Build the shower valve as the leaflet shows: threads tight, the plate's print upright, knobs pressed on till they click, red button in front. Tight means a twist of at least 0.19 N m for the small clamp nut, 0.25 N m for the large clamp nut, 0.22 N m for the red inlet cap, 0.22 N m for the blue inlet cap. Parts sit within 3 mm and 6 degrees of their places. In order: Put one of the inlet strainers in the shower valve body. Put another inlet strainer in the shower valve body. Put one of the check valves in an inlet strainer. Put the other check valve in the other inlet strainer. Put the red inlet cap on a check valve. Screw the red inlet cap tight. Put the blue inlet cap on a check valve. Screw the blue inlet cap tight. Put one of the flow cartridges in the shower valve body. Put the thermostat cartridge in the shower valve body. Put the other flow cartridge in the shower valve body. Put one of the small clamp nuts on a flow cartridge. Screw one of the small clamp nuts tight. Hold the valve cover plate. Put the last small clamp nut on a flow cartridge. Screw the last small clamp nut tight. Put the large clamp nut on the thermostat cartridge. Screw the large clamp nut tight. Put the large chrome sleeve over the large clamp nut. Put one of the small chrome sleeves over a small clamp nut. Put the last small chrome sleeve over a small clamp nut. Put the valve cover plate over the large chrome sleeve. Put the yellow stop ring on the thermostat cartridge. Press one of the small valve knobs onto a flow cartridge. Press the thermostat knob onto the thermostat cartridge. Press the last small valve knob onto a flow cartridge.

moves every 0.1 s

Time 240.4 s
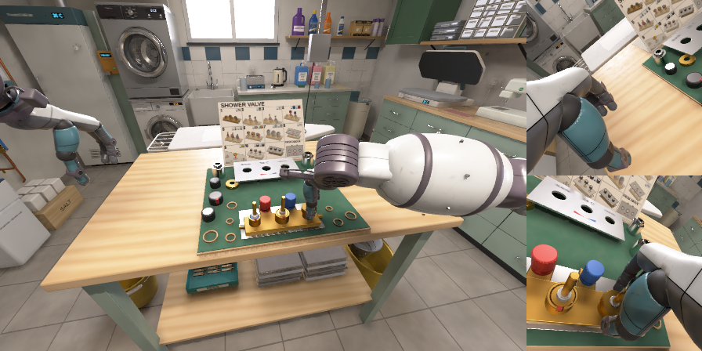C533 R535601362502600499507501600031t522524653i521594655m509555580e640551302 L396561355500600500500500400075t521489654i530395655m506394654e339562245 E490533

R500499500501452502500t500497500i500501499m500499509
R500499500500456502500m500497511
R500500501500459502500t500499500i500499500m500500510e518495476
R499500501500462502500m500501510
R499500501500464501500m500503508
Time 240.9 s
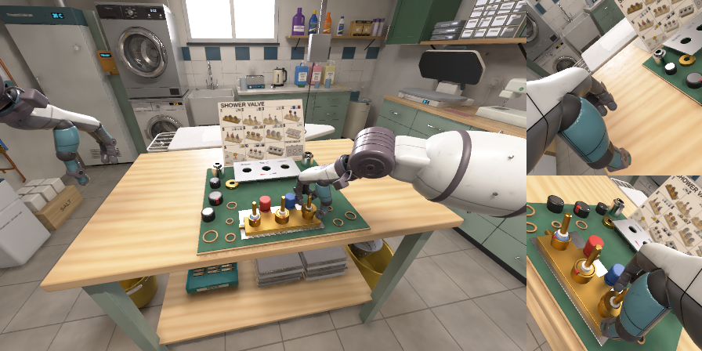C533 R535601362501600500434500575031t521522653i521595655m509553595e652549288 L395562355500600500500500400075t521489654i530395655m506394654e339562245 E490533

R499500501500465501500m500503506
R499501500500465501500m500503503
R500501500500465500500e494500509
R500501500499464499500m499502500
R500501500499461499500m499502500e482521521
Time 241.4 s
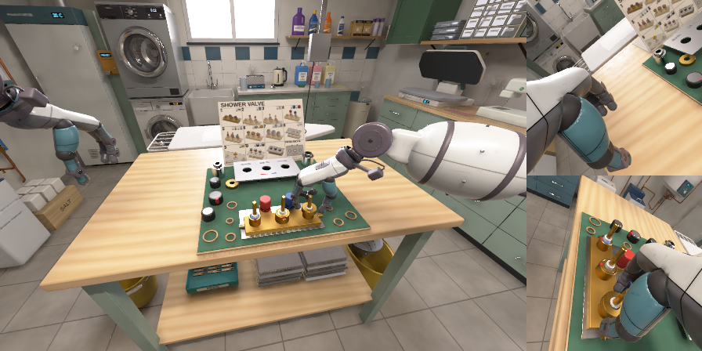C533 R535600362500600501401500516033t521522653i521594655m508556599e650549290 L396561355500600500500500400075t521489654i530395655m506394654e339562245 E490533

R499501500500458499500i500498500m500499497
R500502500499460499500t500504500i501495500m500498495
R500501500499465499500t500505500i501494500m501498495
R500500499500477499500i501494500
R500500499500490498500t500504500i500496500
